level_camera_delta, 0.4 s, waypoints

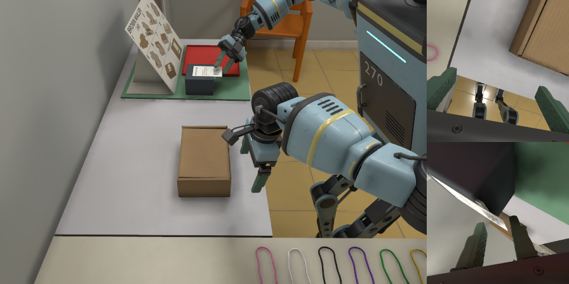R 35 640 1134, -48 46 -75, 71 70 -2, 32. L 95 574 536, -14 99 8, -16 -10 98, 108. Base. Camera 733, 1 67 74, 100 -1 0

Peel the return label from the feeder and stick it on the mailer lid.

R494485501500500500500 L500500500 B500500500
